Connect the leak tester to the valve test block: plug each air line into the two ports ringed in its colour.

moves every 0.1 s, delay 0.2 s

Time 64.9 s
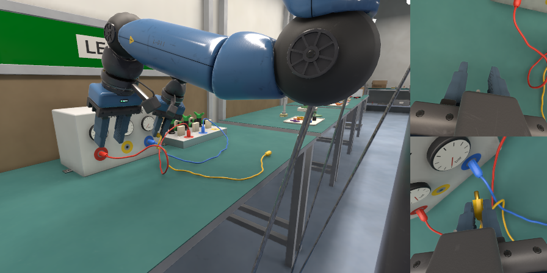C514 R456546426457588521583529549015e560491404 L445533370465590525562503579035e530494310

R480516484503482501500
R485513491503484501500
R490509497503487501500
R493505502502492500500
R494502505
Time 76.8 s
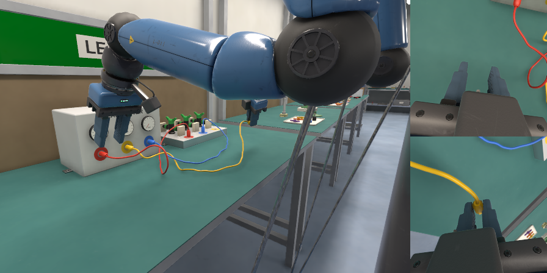C514 R544540471500586551469452582015e602493387 L445533370465590525562503579035e530494310

R481491535500509516500
R481492535500509516500
R482494535499509516500
R482496535499508516500
R482497535499508516500
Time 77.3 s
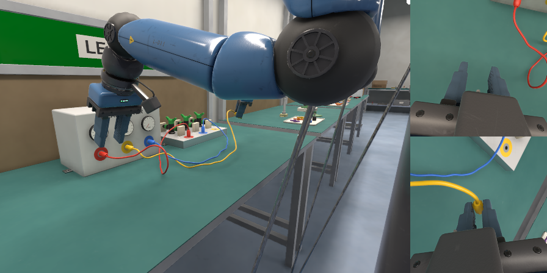C514 R533535490483584551499448585015e591495396 L445533370465590525562503579035e530494310

R482499533498509516500
R483500532497509517500
R484502531497508517500
R485504529497508516500
R485506527496508516500
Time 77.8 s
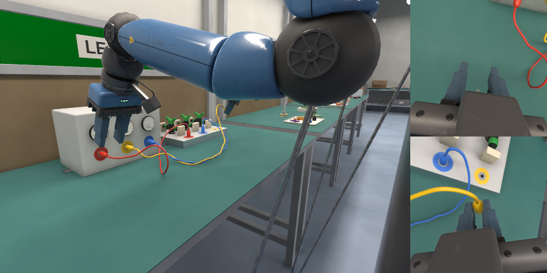C514 R523535509465579551529457586015e583494409 L445533370465590525562503579035e530494310

R486507524495508516500
R488508521495507516500
R489509518495507517500
R492511515495507516500
R493512511495507516500
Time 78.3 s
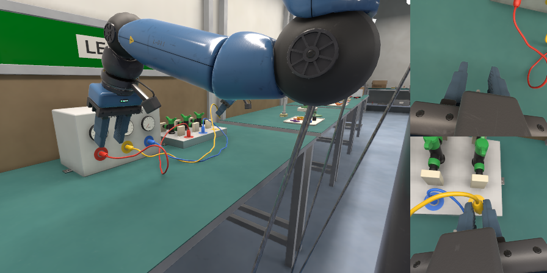C514 R515540521449570550551478583015e579492420 L445533370465590525562503579035e530494310

R495511507495506514500
R497510503495505511500
R499509502497503507500
R500509500499501504500
R500505499
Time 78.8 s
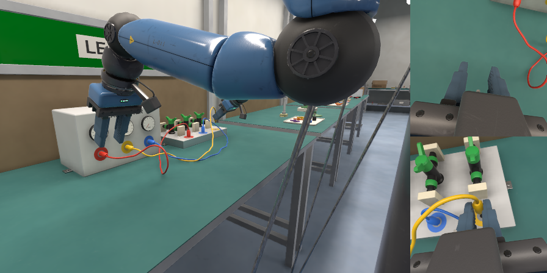C514 R512546525439562549562499578015e578491424 L445533370465590525562503579035e530494310

hold
R500500500
hold
R500501500
R500505500
R500509500
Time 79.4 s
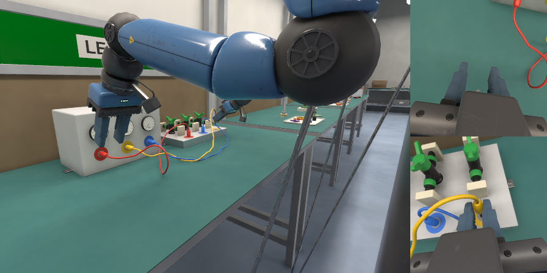C514 R512548525438562549562500578015e578491425 L445533370465590525562503579035e530494310

R500511500
R500510500
R500508500
R500507499
R501509499499500499500
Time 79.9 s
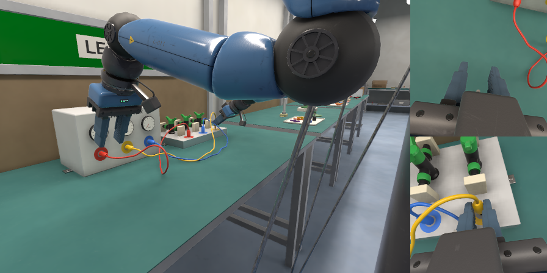C514 R512553525438561549562500578015e577491426 L445533370465590525562503579035e530494310

R501512498498500498500
R500516497497500498500
R500518496496499497500
R501520495495499497500
R501525494494499496500
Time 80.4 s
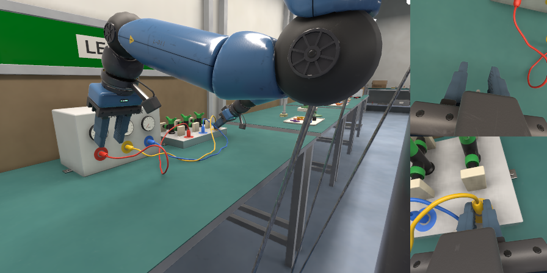C514 R512557525439563549562500578015e576490429 L445533369465590525562503579035e530494310

R501526494
hold
hold
hold
R500515496497500498500
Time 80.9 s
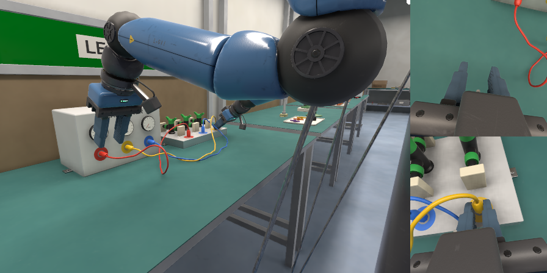C514 R513557525439563548562500578015e576489430 L445533369465590525562502579035e530494310

R500508498499500500500
R500502500500500501500
R499497501501500501500
R499496501502500501500
hold
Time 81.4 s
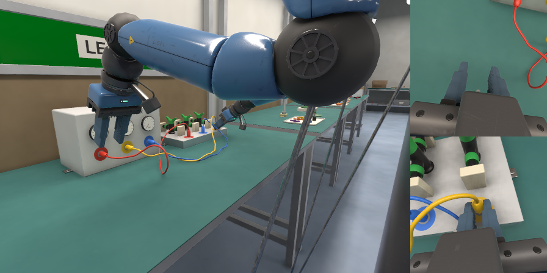C514 R513557525439562549562500578015e577490428 L445533370465590524562503579035e530494310

R499496501501500501500
hold
hold
R500498501
R500500500500500501519
hold
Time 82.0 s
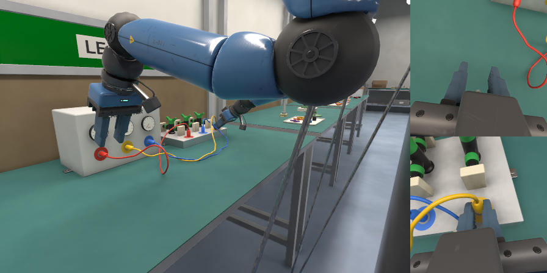C514 R513557525439562549562500578015e577490428 L445533370465590525562503579035e530494310

hold
hold
hold
R500501499
hold
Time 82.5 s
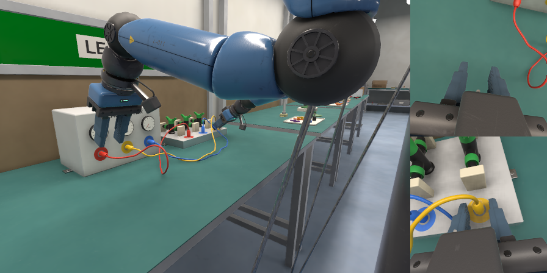C514 R512557525438562549562500578034e576490428 L445533370465590525562503579035e530494310

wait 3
R501501499
hold
hold
R505493495
R510485491499500499500
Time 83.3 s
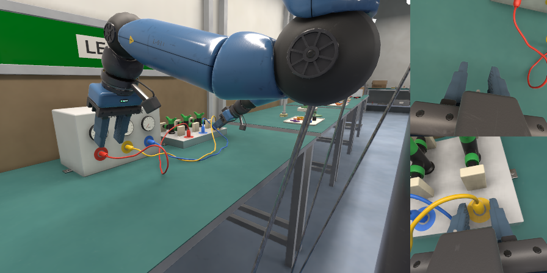C514 R512557525438561549562500578034e577490428 L445533370465590525562503579035e530494310

R515475487497500496500
R520469483495500493500
R524466479492500491500
R527466477490500489500
R524472481491500489500
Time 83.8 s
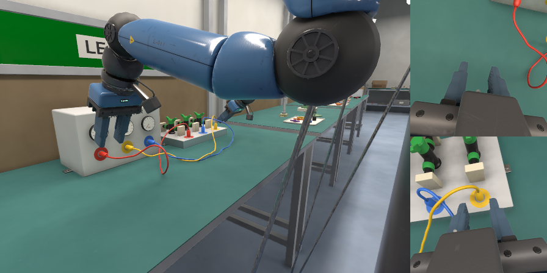C514 R522544517445571544562500578034e582493417 L445533370465590525562503579035e530494310

R518479486492500490500
R511488491493500492500
R505494496495500494500
R502498499497500497500
hold
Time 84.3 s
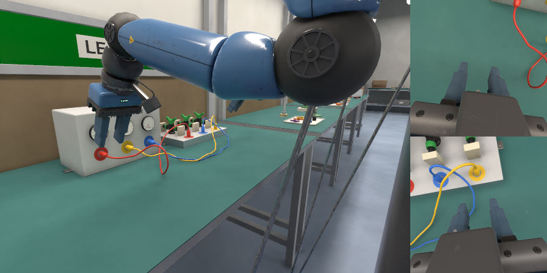C514 R531534510458584534563500578034e582494415 L445533370465590525562503579035e530494310

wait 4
R499500500
hold
R499499500
hold
hold
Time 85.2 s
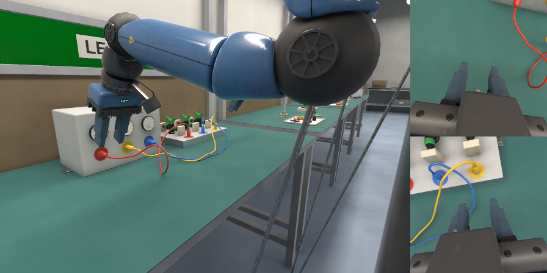C514 R531534510459585533562500578034e582494416 L445533370465590525562503579035e530494310

hold
hold
hold
hold
hold
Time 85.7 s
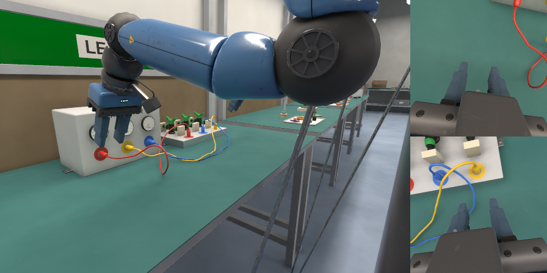C514 R531534510459585533562500578034e582494416 L445533370465590525562503579035e530494310

hold
hold
hold
hold
hold
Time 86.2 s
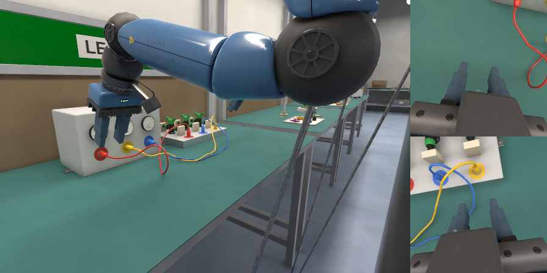C514 R531534510459585533562500578034e582494416 L445533370465590525562503579035e530494310

done
